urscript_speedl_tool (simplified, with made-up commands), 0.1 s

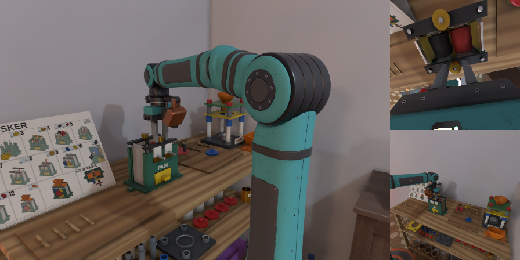R -125 282 946, 0 100 0, 66 0 75, 34. Base. Camera 464, 0 26 97, 100 0 0

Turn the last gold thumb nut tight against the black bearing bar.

speedl(in_tool([0.001, -0.006, -0.008, 0.00, -0.01, -1.98]), a=5)
rq_move(176)
set_base([0.000, 0.000, 0.00])
